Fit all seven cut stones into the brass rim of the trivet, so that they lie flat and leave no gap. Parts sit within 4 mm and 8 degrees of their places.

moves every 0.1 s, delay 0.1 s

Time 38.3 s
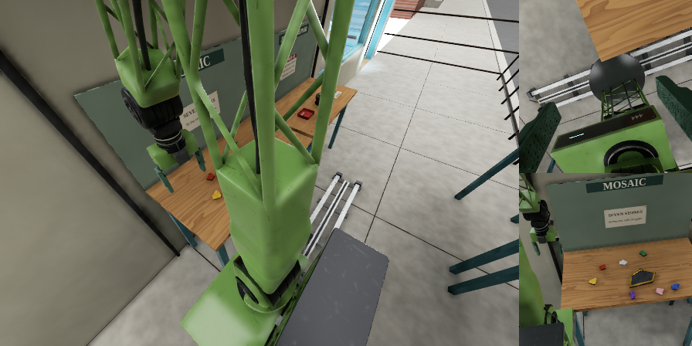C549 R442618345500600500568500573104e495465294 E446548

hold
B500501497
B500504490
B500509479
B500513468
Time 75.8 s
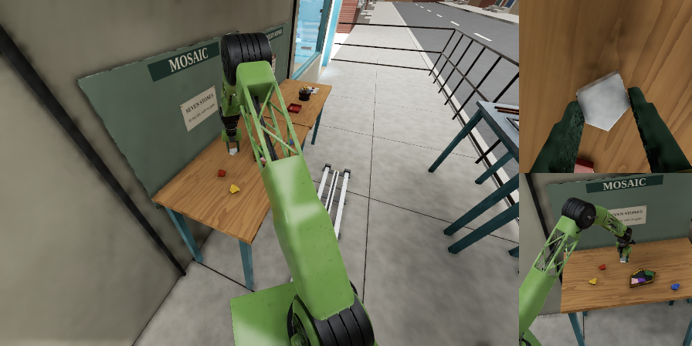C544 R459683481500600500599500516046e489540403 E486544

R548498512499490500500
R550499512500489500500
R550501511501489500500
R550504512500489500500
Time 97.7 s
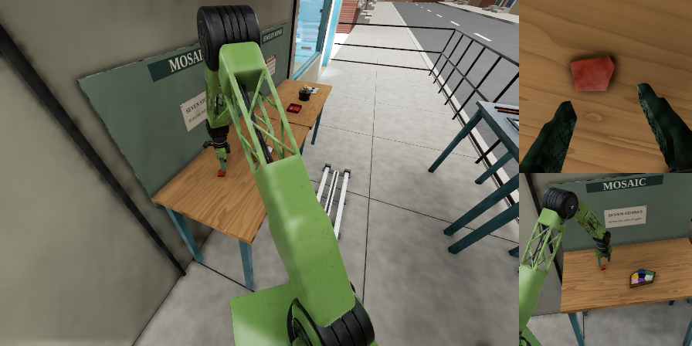C544 R448683446500600500493500600065e478525386 E486544

hold
hold
hold
R498504500500501501500
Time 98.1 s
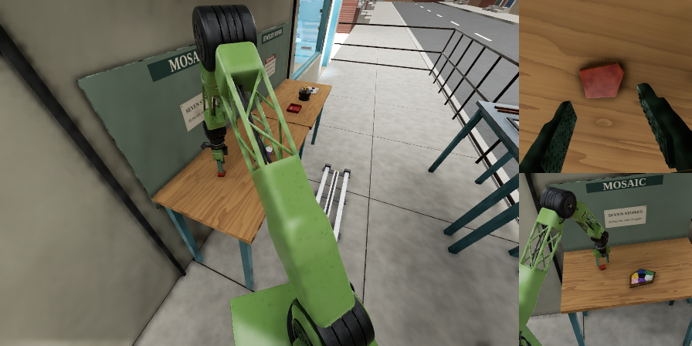C544 R446683445500600500496500600065e477525385 E486544

R495508500500502500500
R494513500500503500500
R493516500500504500500
R496517500
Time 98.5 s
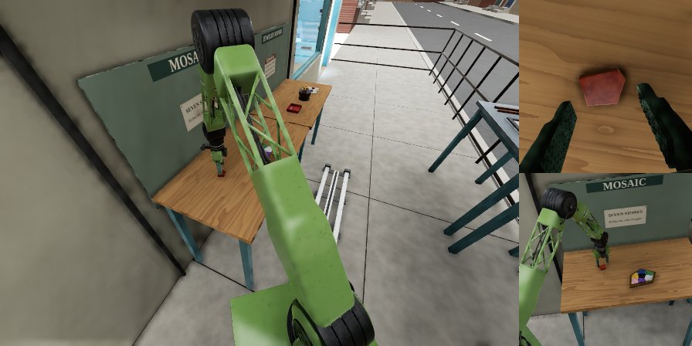C544 R444686445500600500499500600065e475528387 E486544

R498515499500501500500
R500510499
R500506500
hold
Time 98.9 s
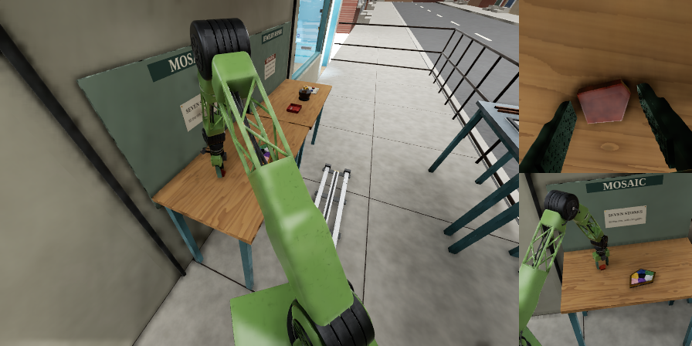C544 R443692445500600500502500600065e473532389 E486544

hold
R500500500500500500480
hold
hold
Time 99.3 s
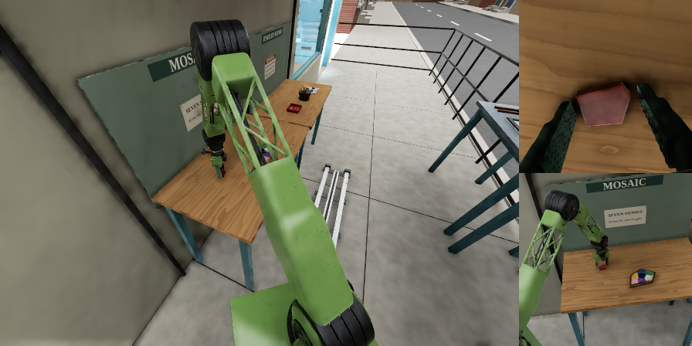C544 R443693445500600500502500600064e473532390 E486544

hold
hold
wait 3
R500497500
R500493500
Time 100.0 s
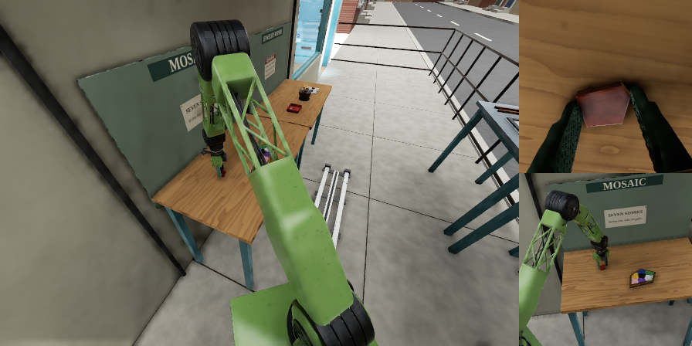C544 R443693445500600500502500600050e473532390 E486544

R500484500
R501477501
R507474505500502500500
R515477511500504500500
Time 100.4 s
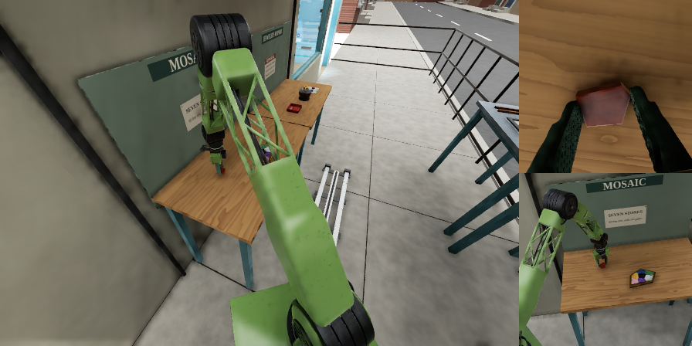C544 R443687445500600500502500600050e475528387 E486544

R526486520500507500500
R535494527500509500500
R541499531500511500500
R544499532500511500500
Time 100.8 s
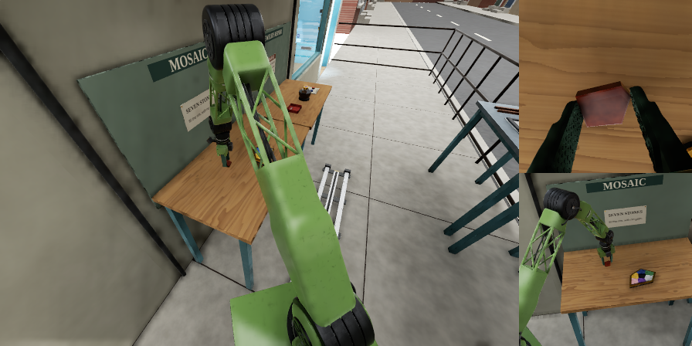C544 R454680453500600500511500599050e483525388 E486544

R545499533500511500500
R544501533500512500500
R544503532500512500500
R544504533500511499500
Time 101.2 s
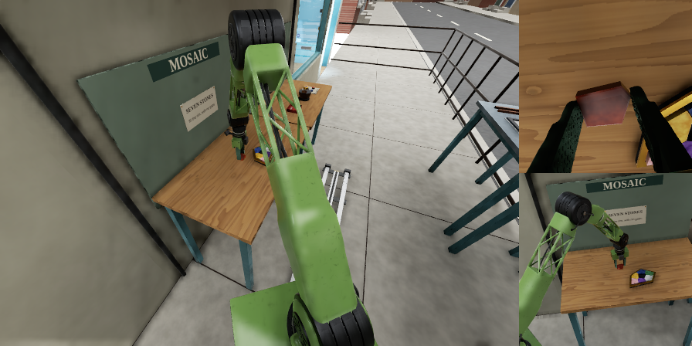C544 R473680467499600500529500596050e496528396 E486544

R544506533500511499500
R543509532500511500500
R539509529501510500500
R533507524501508500500
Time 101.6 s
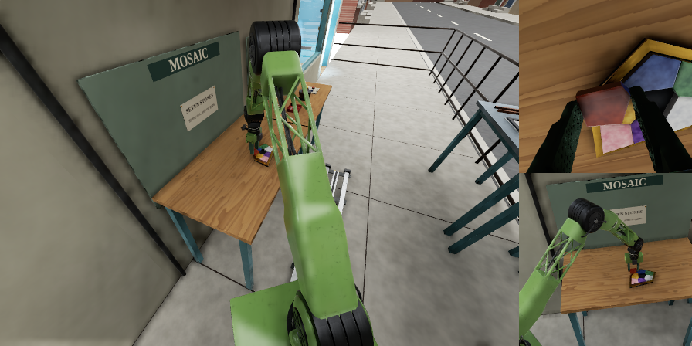C544 R492683481500600499545501590050e509535405 E486544

R521504515501506500500
R511502508
R503500503500501499500
hold
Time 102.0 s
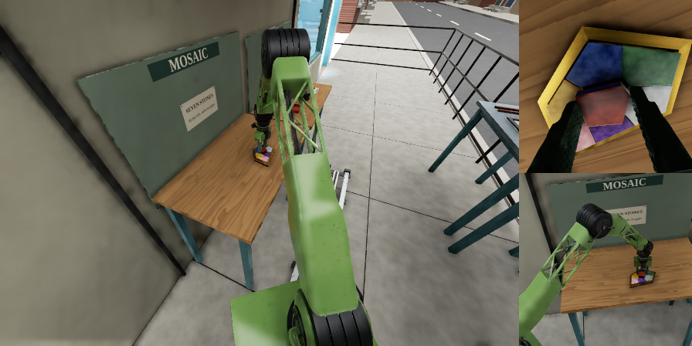C544 R502685489499600500552500585050e515539409 E486544

hold
hold
hold
R500501500500498500500
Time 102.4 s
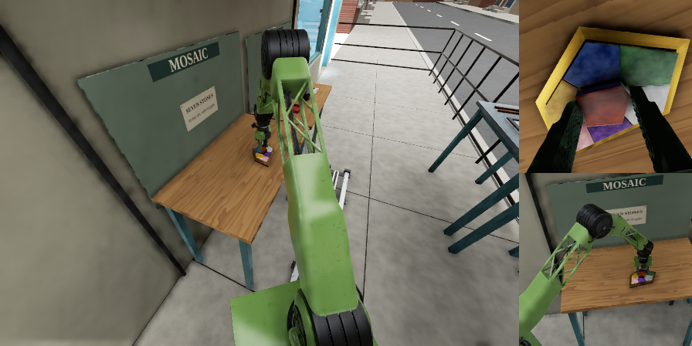C544 R502685489500600500553500585050e515539409 E486544

R500503500500497500500
R500504500
R500504500
R500504500
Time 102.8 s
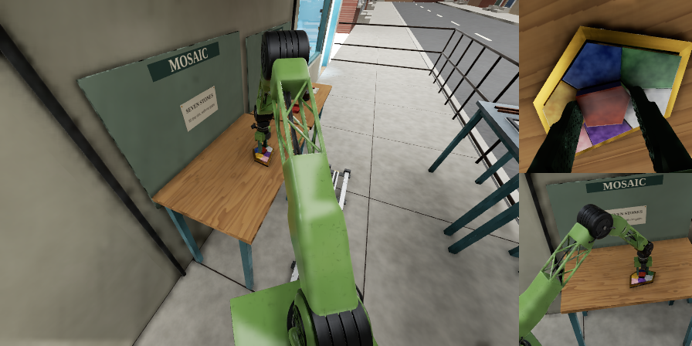C544 R502686489500600500550500586050e515539410 E486544

R500505500
R500505500
R500504500
hold
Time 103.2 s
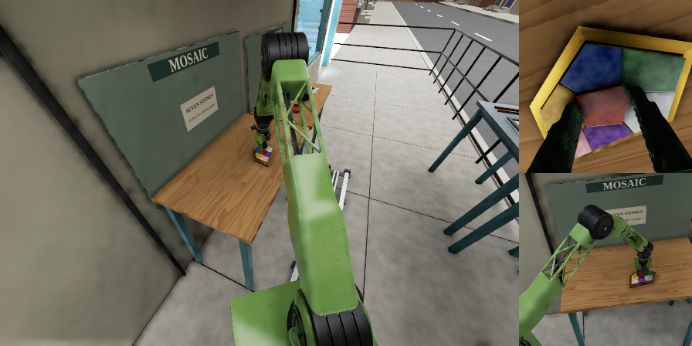C544 R502688489500600500550500586050e515541411 E486544

hold
hold
R500500500500500500510
R500500500500500500504
hold
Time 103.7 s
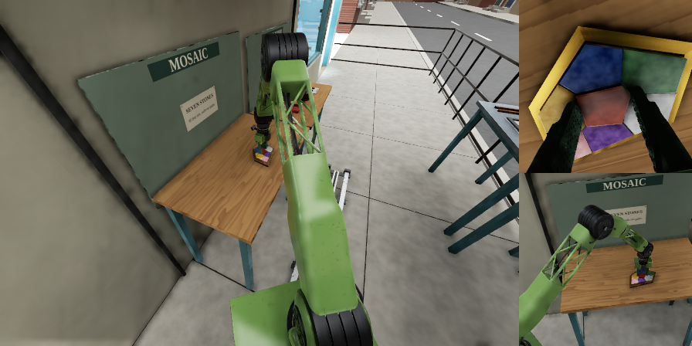C544 R502689489500600500550500586052e515541411 E486544

R500501500
hold
hold
R500498500
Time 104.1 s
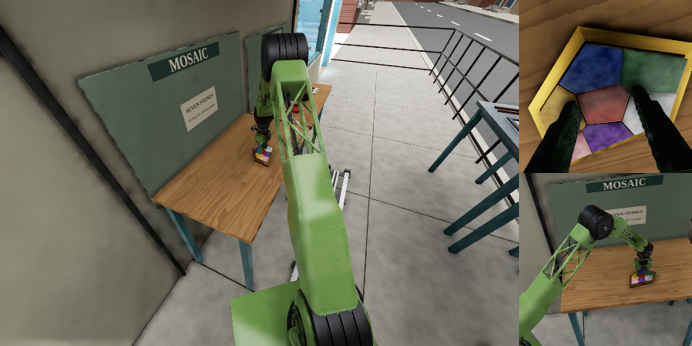C544 R502689489500600500550500586054e515541411 E486544

R500495500
R500488499500500500540
R501479499500500500540
R503472498500500500540
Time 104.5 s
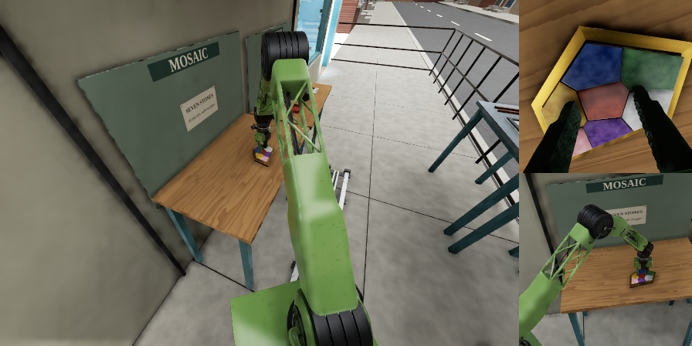C544 R502686489500600500550500586057e515540410 E486544

R506469497500500500535
R506475496
R504484498
R502493499
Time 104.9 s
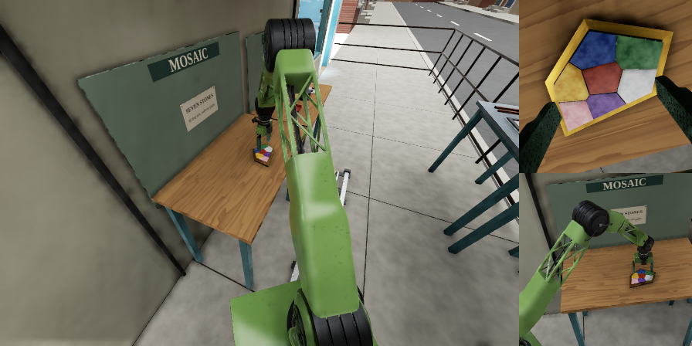C544 R504674488500600500550500586103e517532404 E486544

hold
hold
hold
R500498499503500501500
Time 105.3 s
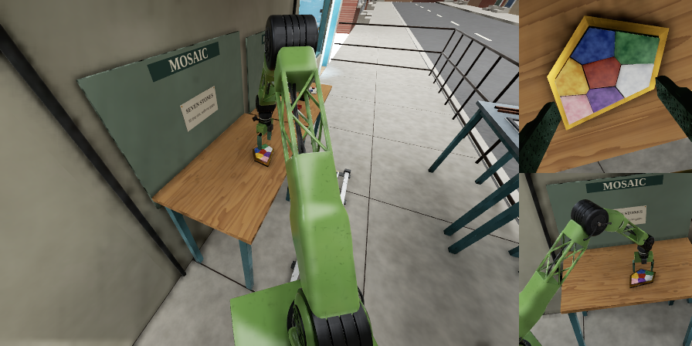C544 R505672487500600500550500586103e517531403 E486544

R500495498507500501500
R501487496514500502500
R500481495521500503500
R501477492525500504500
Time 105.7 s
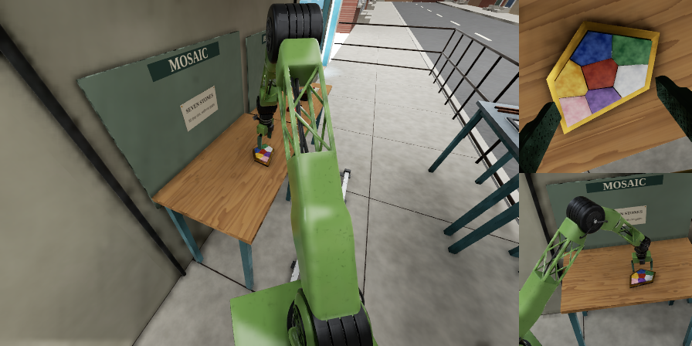C545 R505669486498599515551488585103e518525399 E486544

R501477492525500504500
R502477493525500504500
R501476493525500504500
R501476493525500504500
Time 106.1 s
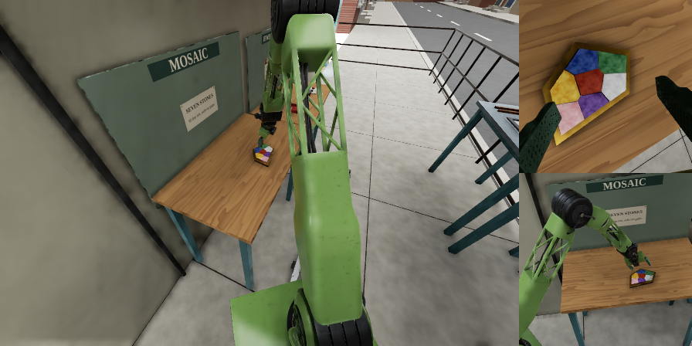C544 R505659483492586551552460575103e520512386 E486544

R500476493524500504500
R501481494518500503500
R500488496511500501500
R500495499
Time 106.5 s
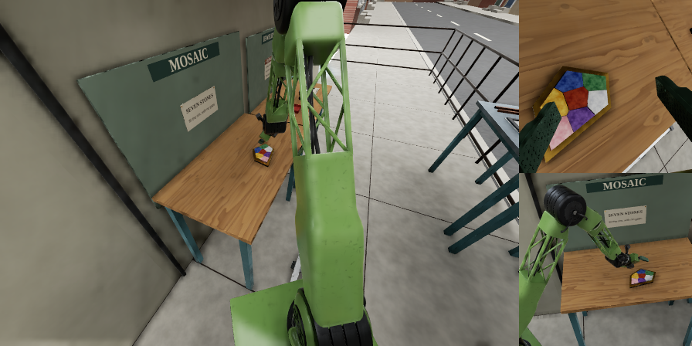C544 R506650480489566574555442560103e521506379 E486544

R500499500
hold
hold
hold
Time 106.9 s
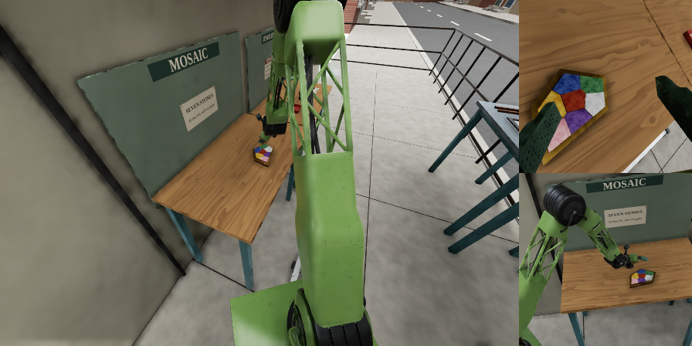C544 R506649480489565576555440559103e521506379 E486544

hold
hold
hold
hold
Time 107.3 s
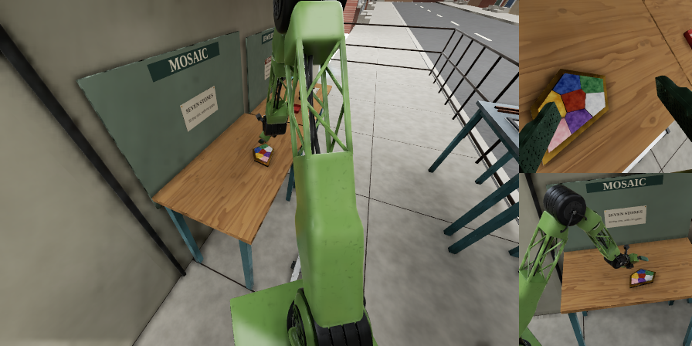C544 R506649480489565575555441559103e521506379 E486544

hold
hold
hold
hold
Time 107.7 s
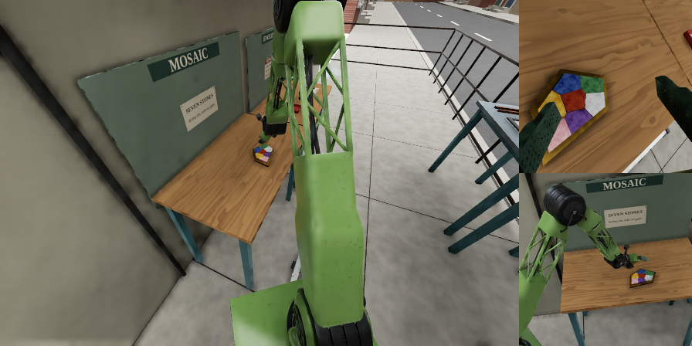C544 R506649480489565575555441559103e521506379 E486544

done
